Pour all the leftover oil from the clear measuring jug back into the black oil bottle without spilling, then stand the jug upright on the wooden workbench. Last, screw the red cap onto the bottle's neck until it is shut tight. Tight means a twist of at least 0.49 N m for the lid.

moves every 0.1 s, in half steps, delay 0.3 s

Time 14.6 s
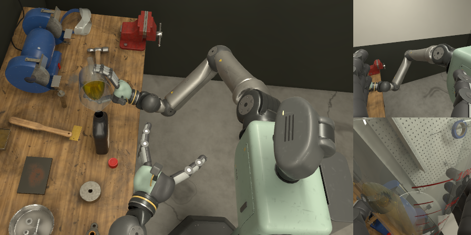C557 R454768454405470512532416544101t500439645i523559647m500558647r477558647e573748478 L521687348540507592591508460126t500576645i523426647m500426647r477426647e544672221

R502494497504500501500
R502494497
R502494497504500501500
Re493496499
R502494497503500502500
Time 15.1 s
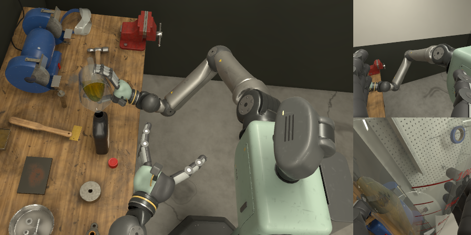C557 R454767454406468510533415541101t500439645i523559647m500558647r477558647e573748478 L521687348540507592591508460126t500576645i523426647m500426647r477426647e544672221

R502494497504500501500
R502494497504500501500
R502492497504500501500
R504494495504500501500
R504494495504500501500
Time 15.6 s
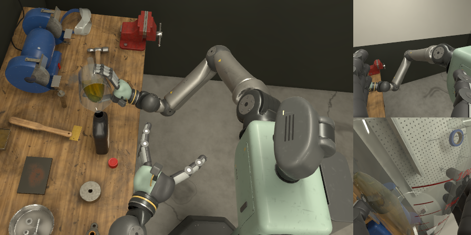C557 R454767454406467509534414537101t500439645i523559647m500558647r477558647e572747478 L521687348540507592591508460126t500576645i523426647m500426647r477426647e544672221

R504494495503500502500
R502492497503500502500
R502492497504500501500
R502492497504500501500
R504494495504500501500
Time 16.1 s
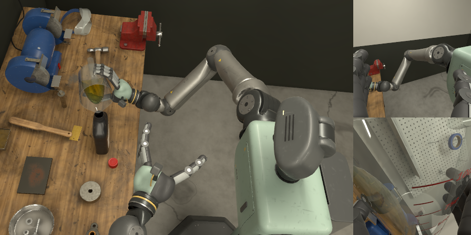C557 R455766453407465508535413534101t500439645i523559647m500558647r477558647e572748478 L521687348540507592591508460126t500576645i523426647m500426647r477426647e544672221

R502494497
R502492497504500501500
R502492497
R504492495504500501500
R504492495504500501500
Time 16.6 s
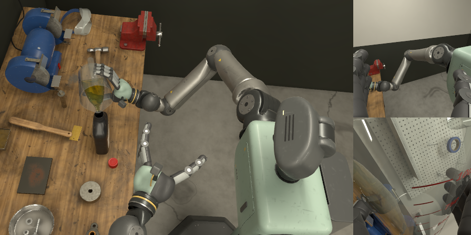C557 R455765453407465507536412531101t500439645i523559647m500558647r477558647e572747478 L521687348540507592591508460126t500576645i523426647m500426647r477426647e544672221

R502494497503500502500
R502494497503500502500
R502494497504500501500
R504492495504500501500
R504492495504500501500
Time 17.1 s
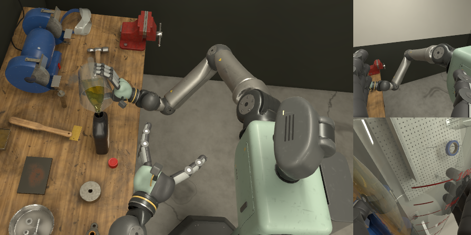C557 R455764452407463505537411528101t500439645i523559647m500558647r477558647e572747478 L521687348540507592591508460126t500576645i523426647m500426647r477426647e544672221

hold
R502494497504500501500
R502494494
R502492494504500501500
R502492497504500501500
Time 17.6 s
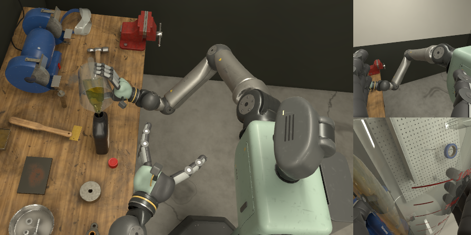C557 R455763452407462504537411525101t500439645i523559647m500558647r477558647e572747478 L521687348540507592591508460126t500576645i523426647m500426647r477426647e544672221

R502494497503500502500
R502494497503500502500
R504494495504500501500
R504492495504500501500
R504494495504500501500
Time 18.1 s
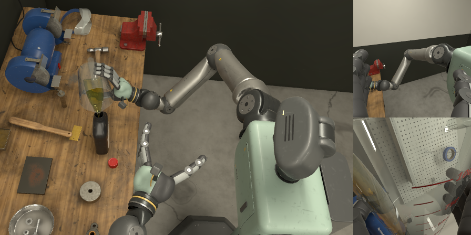C557 R455762451408461503539410521101t500439645i523559647m500558647r477558647e572747478 L521687348540507592591508460126t500576645i523426647m500426647r477426647e544672221

R502494497504500501500
R502494497504500501500
R504494495
R504494495503500502500
R504494495504500501500
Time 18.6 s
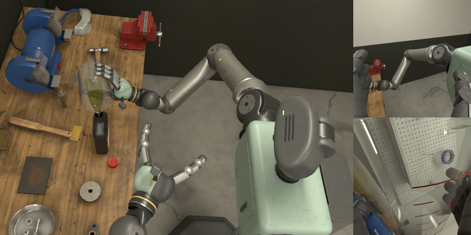C557 R455761451408460501539410517101t500439645i523559647m500558647r477558647e572746478 L521687348540507592591508460126t500576645i523426647m500426647r477426647e544672221

R502494497504500501500
R502492497504500501500
R504492495506500502500
R505492494506500502500
R503492492506500502500
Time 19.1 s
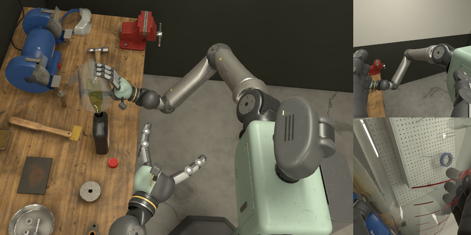C557 R455760450409459500540410515101t500439645i523559647m500558647r477558647e572746478 L521687348540507592591508460126t500576645i523426647m500426647r477426647e544672221

R503490492508500503500
R504490495509500502500
R504492495507500501500
R503490492509498502500
R503490492509498502500
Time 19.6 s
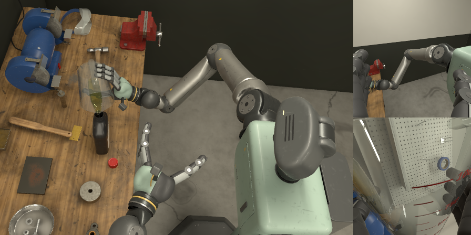C557 R456759449410457497542410508101t500439645i523559647m500558647r477558647e572745479 L521687348540507592591508460126t500576645i523426647m500426647r477426647e544672221

R503490492509500502500
R505490491510500503500
R505490491512500504500
R506488489512500504500
R504488488512500504500
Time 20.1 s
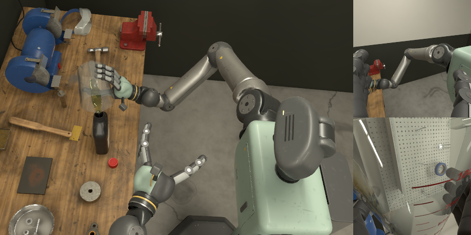C557 R456757448410457493543410501101t500439645i523559647m500558647r477558647e572744479 L521687348540507592591508460126t500576645i523426647m500426647r477426647e544672221

R504488488512500504500
R505490491510500503500
R505490491510500503500t500520502i500485502
R503492492509500502500
R504494495
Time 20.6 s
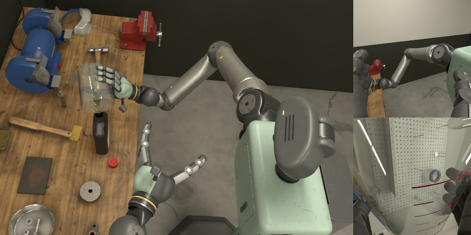C557 R457755445412455488546412492101t500439645i523559647m500558647r477558647e572744479 L521687348540507592591508460126t500576645i523426647m500426647r477426647e544672221

R502496497502500501500
hold
hold
hold
hold
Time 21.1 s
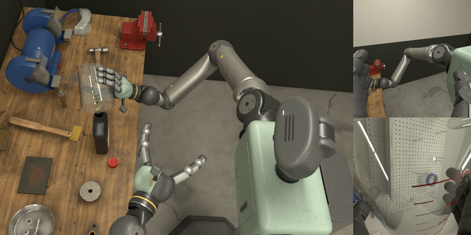C557 R457754444412454486548413487101t500439645i523559647m500558647r477558647e573743479 L521687348540507592591508460126t500576645i523426647m500426647r477426647e544672221

hold
hold
hold
hold
hold
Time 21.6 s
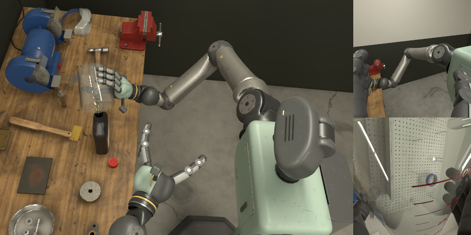C557 R457754444412454486548413487101t500439645i523559647m500558647r477558647e573743479 L521687348540507592591508460126t500576645i523426647m500426647r477426647e544672221

hold
hold
hold
hold
hold
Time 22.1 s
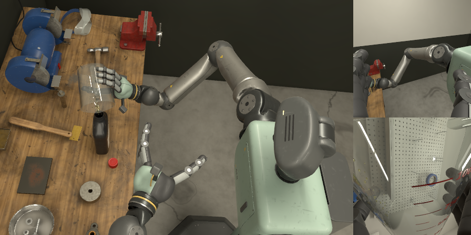C557 R457754444412454486548413487101t500439645i523559647m500558647r477558647e573743479 L521687348540507592591508460126t500576645i523426647m500426647r477426647e544672221

hold
hold
hold
hold
hold
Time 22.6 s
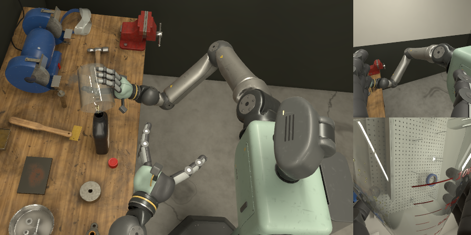C557 R457754444412454486548413487101t500439645i523559647m500558647r477558647e573743479 L521687348540507592591508460126t500576645i523426647m500426647r477426647e544672221

hold
hold
hold
hold
hold
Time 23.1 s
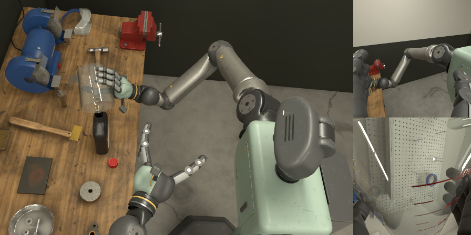C557 R457754444412454486548413487101t500439645i523559647m500558647r477558647e573743479 L521687348540507592591508460126t500576645i523426647m500426647r477426647e544672221

hold
hold
hold
hold
hold
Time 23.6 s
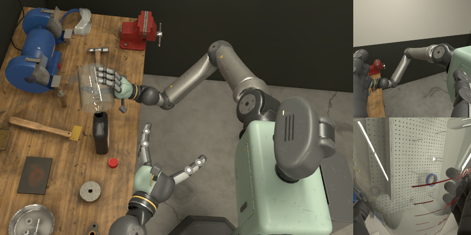C557 R457754444412454486548413487101t500439645i523559647m500558647r477558647e573743479 L521687348540507592591508460126t500576645i523426647m500426647r477426647e544672221

hold
hold
hold
hold
hold
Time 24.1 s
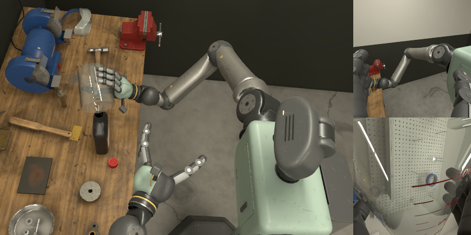C557 R457754444412454486548413487101t500439645i523559647m500558647r477558647e573743479 L521687348540507592591508460126t500576645i523426647m500426647r477426647e544672221

hold
hold
hold
hold
hold
